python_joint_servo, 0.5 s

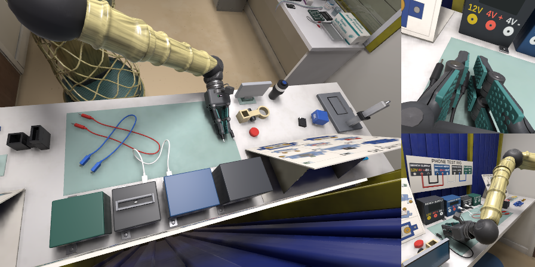R joints 99 9 54 89 -142 -91 -52, 911 -9 831, 78 -50 -37, -54 -84 0, 10. Torso joints 570. Base. Camera 980 -389 1426, -17 45 -88, 73 65 20
arm.servo_j([1.730, 0.152, 0.941, 1.556, -2.471, -1.582, -0.916])
arm.gripper.move(0.010)
torso.move(0.570)
base.move(0.000, 0.000, 0.000)

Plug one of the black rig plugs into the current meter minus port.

arm.servo_j([1.796, 0.224, 1.012, 1.594, -2.348, -1.518, -1.015])
arm.gripper.move(0.000)
